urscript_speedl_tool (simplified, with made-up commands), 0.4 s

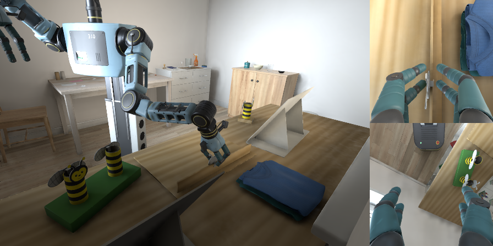R -525 53 595, 0 100 0, 94 0 -33, 112, tips 19 -66 131, 19 66 131, -19 66 131, -19 -66 131. L 136 411 639, 32 91 27, 64 0 -77, 18, tips 19 17 131, 19 -17 131, -19 -18 131, -19 18 131. Base. Camera 478, 1 39 92, 100 -3 0

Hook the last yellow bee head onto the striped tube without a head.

right: speedl(in_tool([0.000, 0.000, 0.000, 0.00, 0.00, 0.00]), a=5)
right: rq_move(0)
right: set_thumb([0.000, 0.000, 0.000])
right: set_index([0.000, 0.000, 0.000])
right: set_middle([0.000, 0.000, 0.000])
right: set_ring([0.000, 0.000, 0.000])
left: speedl(in_tool([-0.001, -0.001, 0.002, 0.00, 0.00, 0.00]), a=5)
left: rq_move(226)
left: set_thumb([0.000, -0.012, -0.001])
left: set_index([0.000, 0.014, 0.000])
left: set_middle([0.000, 0.011, 0.000])
left: set_ring([0.000, -0.010, 0.000])
set_base([0.000, 0.000, 0.000])
